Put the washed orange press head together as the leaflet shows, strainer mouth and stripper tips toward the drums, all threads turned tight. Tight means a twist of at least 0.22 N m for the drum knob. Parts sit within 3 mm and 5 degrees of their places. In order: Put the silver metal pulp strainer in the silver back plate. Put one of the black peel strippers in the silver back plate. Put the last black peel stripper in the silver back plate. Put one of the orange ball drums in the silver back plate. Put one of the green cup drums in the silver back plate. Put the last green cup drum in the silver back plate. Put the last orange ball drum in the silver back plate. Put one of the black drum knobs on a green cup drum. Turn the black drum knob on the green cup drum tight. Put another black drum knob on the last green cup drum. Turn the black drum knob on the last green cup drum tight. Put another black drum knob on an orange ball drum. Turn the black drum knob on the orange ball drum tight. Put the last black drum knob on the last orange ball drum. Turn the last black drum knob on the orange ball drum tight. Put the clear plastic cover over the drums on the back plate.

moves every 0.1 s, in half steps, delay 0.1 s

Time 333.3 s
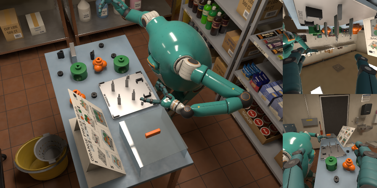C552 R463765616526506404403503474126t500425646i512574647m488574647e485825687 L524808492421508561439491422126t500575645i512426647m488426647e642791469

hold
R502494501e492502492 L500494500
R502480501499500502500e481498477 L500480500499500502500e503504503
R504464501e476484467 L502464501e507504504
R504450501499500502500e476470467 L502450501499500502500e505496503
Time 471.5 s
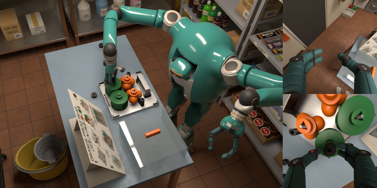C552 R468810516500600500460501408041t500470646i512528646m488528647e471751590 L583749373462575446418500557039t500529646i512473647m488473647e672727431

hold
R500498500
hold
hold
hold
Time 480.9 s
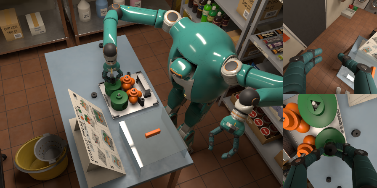C552 R468810516501600501400501498025t500478645i512521645m488519645e471750590 L583749374462575446418500557039t500529646i512473647m488473647e672727431

R497498495501612502500
R497498495501612502500e501488496
R497498497501612504500
R497498497501612504500
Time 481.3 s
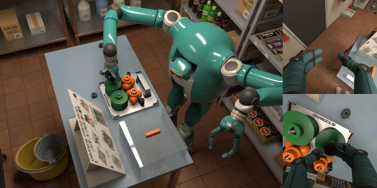C552 R468810516501600501430500572025t500479644i512521646m488520645e471749589 L583749374462575446418500557039t500529646i512473647m488473647e672727431

R494498498501612502500
R496498499499612502500t500526488i500478492m500480493
R496498499501612502500
R496498499501614502500e501488498
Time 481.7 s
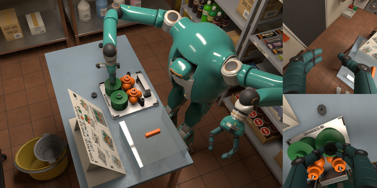C552 R468810515501600501505499600025t500479644i512522646m488520646e472748589 L583749373462575446418500557039t500529646i512473647m488473647e672727431

R496498501501612502500
R498498501501610502500
R498498501501610502500
R499498502501612502500
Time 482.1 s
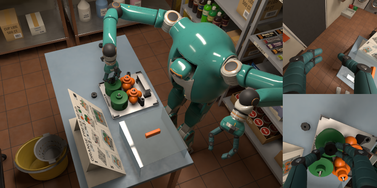C552 R468810515501600501577499564025t500479644i512522646m488520646e472746589 L583749373462575446418500557039t500529646i512473647m488473647e672727431

R499498502501608502500
R500498500501584502500
R500498500500560500500e502490499
R500498500500550500500
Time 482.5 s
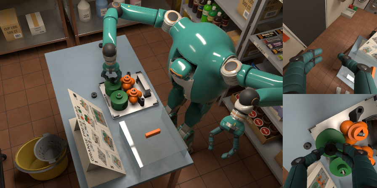C552 R467810516500600501600500494025t500479644i512522646m488520646e472746589 L583749373462575446418500557039t500529646i512473647m488473647e672727431

R502498501500544500500
R502498501502528501500
hold
hold
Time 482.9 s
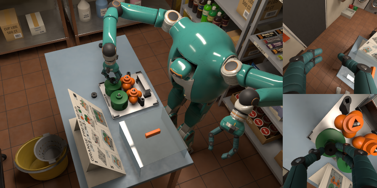C552 R467810516501600501594499465025t500479644i512521646m488520646e472745589 L583749373462575446418500557039t500529646i512473647m488473647e672727431

R502498499499516502500
R502498499499530502500
R502498501500522500500
R501498498500510500500
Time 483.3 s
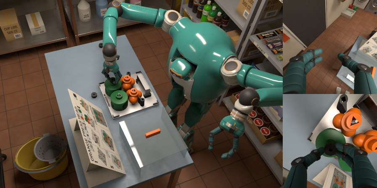C552 R467810516500600501590500456025t500479645i512521646m488520646e472744589 L583749374462575446418500557039t500529646i512473647m488473647e672727431

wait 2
R502500499t500520492i500483494m500484494
Rt500507498i500494499m500494499
Rt500499500i500501500m500501500
R500498500t500498500i500502500m500502500
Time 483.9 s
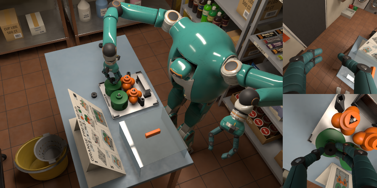C552 R468810516500600501588500453026t500478645i512521646m488520646e472744589 L583749374462575446418500557039t500529646i512473647m488473647e672727431

R500498500t500498500i500504500m500504500
R500492500t500497500i500504500m500504500
R500474500499496502500t500490500i500509500m500510500
R496456501497490505500t500490500i500508500
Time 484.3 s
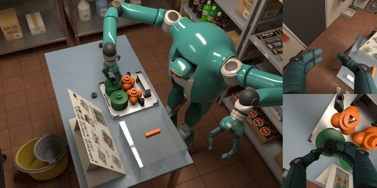C552 R468809516500600501588500452033t500474645i512525646m488524646e472744589 L583749373462575446418500557039t500529646i512473647m488473647e672727431

R485456496493470513500t500494500m500507500
R471466492489448518500
R461478490491438518500
R457488489496436515500
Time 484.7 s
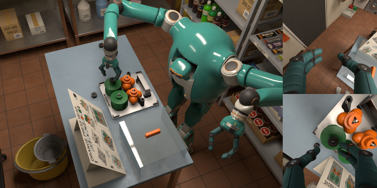C552 R464801515492600495596506472049t500466645i512532647m488532646e473741592 L583749373462575446418500557039t500529646i512473647m488473647e672727431

R458496487502436515500
R458500487505434514500
R460504487507434512500e498500491
R461508490508434510500
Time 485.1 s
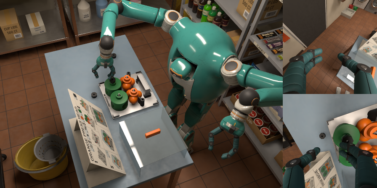C552 R455799512485598489597517520050t500466645i512533646m488532646e473742592 L583749373462575446418500557039t500529646i512473647m488473647e672727431

R463510490510432509500
R465514491511432507500
R470522490511434507500
R471528490511434507500
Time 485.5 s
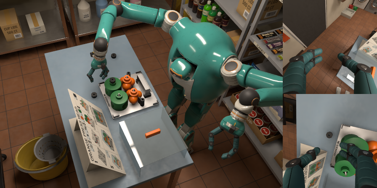C552 R447802510484598489574519565050t500466645i512533646m488532646e472743589 L583749373462575446418500557039t500529646i512473647m488473647e672727431

R475532493513434505500
R479536494514434502500
R485542496513434497500
R489546495515434491500
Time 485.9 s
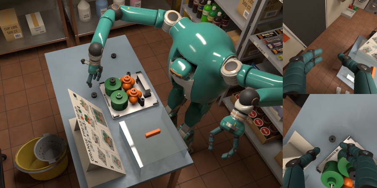C552 R441808508486599491533514593050t500466645i512533646m488532646e471747585 L583749373462575446418500557039t500529646i512473647m488473647e672727431

R491550496516440486500
R495552497517448482500
R498554499509468488500
R500550500503488497500
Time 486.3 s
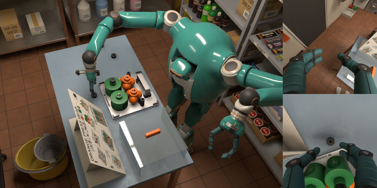C552 R439819508499600499490501600050t500466645i512533646m488532646e471754576 L583749373462575446418500557039t500529646i512473647m488473647e672727431

R499532502
R500510500
hold
hold
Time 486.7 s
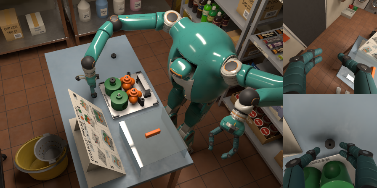C552 R439826508500600500485500599050t500466645i512533646m488532646e471758575 L583749374462575446418500557039t500529646i512473647m488473647e672727431

R498522499500498500500
R498544499500496500500
R500550500
R501538498
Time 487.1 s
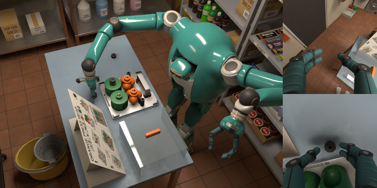C552 R439832508500600500483500599050t500466645i512533646m488532646e471760574 L583749373462575446418500557039t500529646i512473647m488473647e672727431

R500522500
hold
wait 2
Rt500504500i500496500m500496500
Rt500512500i500488500m500489500
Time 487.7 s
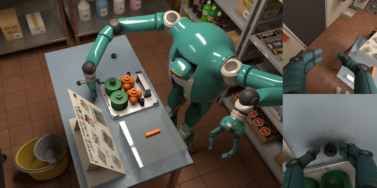C552 R439836508500600500483500599050t500466645i512533646m488532646e471763573 L583749373462575446418500557039t500529646i512473647m488473647e672727431

Ri500488500m500489500
Rt500505500i500497500m500497500
Rt500505499i500496499m500496499
Rt500509497i500493498m500493498
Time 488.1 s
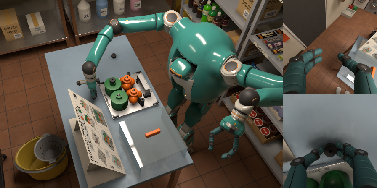C552 R439836508500600500483500599030t500476645i512523647m488524646e471763573 L583749373462575446418500557039t500529646i512473647m488473647e672727431

R500496500i500493498
R500474500t500506498i500496499
R500448500498498501500t500508498i500495499m500492499
R502432501490488514500t500509497i500494498m500491498e497454536
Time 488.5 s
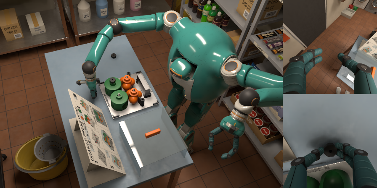C552 R439834508500600500483500599027t500478645i512521646m488523646e471762574 L583749373462575446418500557039t500529646i512473647m488473647e672727431

R508428500483478526500
R517426498484466531500t500510497i500493498m500490497
R526430494486454529500
R538438487493446527500
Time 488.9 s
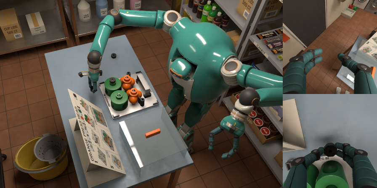C552 R440818507484598489468505594027t500478645i512520646m488523646e471752584 L583749374462575446418500557039t500529646i512473647m488473647e672727431

R548444482501444521500t500512496i500492498m500489497
R556454475506442516500
R560464474510440511500t500513496i500491498m500488497
R564474475513440507500
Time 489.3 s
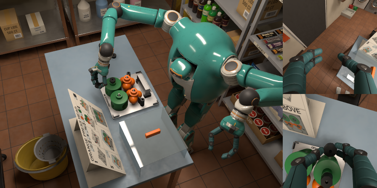C552 R450806503474594479432497573026t500478645i512520646m488523646e472746589 L583749373462575446418500557039t500529646i512473647m488473647e672727431

R567478474515440504500
R568484470519442499500
R568488468520444493500e502486447
R566498470524450486500
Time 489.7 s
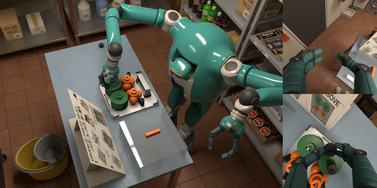C552 R465801497480596480407488535026t500478645i512520646m488522646e472743584 L583749374462575446418500557039t500529646i512473647m488473647e672727431

R557504473528460480500
R540514482525472482500
R521520489521482485500
R509514496511492490500
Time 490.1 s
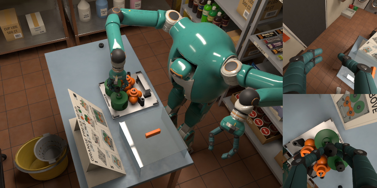C552 R477802492496600494400496504026t500478645i512520646m488522646e473743570 L583749373462575446418500557039t500529646i512473647m488473647e672727431

R502504499503498497500
R500500500
hold
hold
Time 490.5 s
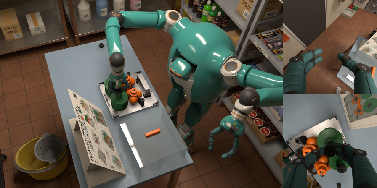C552 R479804492500600499400500500026t500478645i512520646m488522646e473744566 L583749374462575446418500557039t500529646i512473647m488473647e672727431

hold
R498500499
R498502499
hold
hold
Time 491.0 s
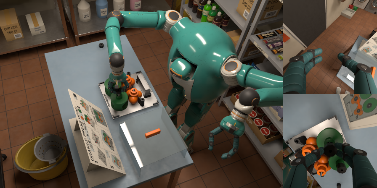C552 R478804491500600499400500500026t500478645i512520646m488522646e473744566 L583749373462575446418500557039t500529646i512473647m488473647e672727431

hold
R500502500
R502506501
R504510499501500502500
R504510499
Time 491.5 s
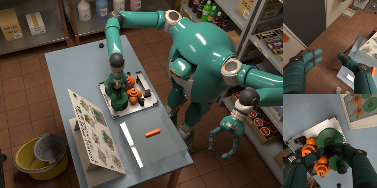C552 R478805492500600499400500500026t500478645i512520646m488522646e473744566 L583749373462575446418500557039t500529646i512473647m488473647e672727431

R502510499
R500512500
R500512500
R500510500500498500500
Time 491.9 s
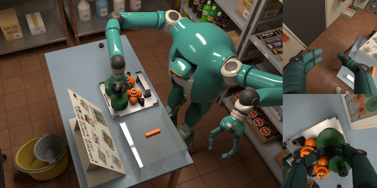C552 R479808491499600500400499500026t500478645i512520646m488522646e473746566 L583749373462575446418500557039t500529646i512473647m488473647e672727431

R500510500
R500512500
R500510500
hold
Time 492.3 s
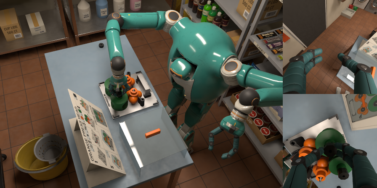C552 R479810491499600500400499499026t500478645i512520646m488522646e473747566 L583749373462575446418500557039t500529646i512473647m488473647e672727431

Rt500514495i500490497m500487496
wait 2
R499506502501520498500i500491497
R499506502501544498500t500513495i500492497m500488496
R500506500500572500500t500512496
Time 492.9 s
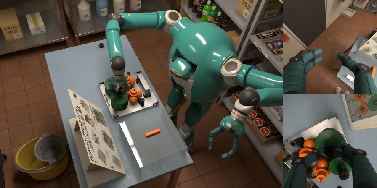C552 R479810491499600500400499504026t500478645i512519646m488522646e473747565 L583749373462575446418500557039t500529646i512473647m488473647e672727431

R502506501500596500500i500493498m500489497
R502506501500608500500e502490499
R502506501500610500500
R502506501500610500500
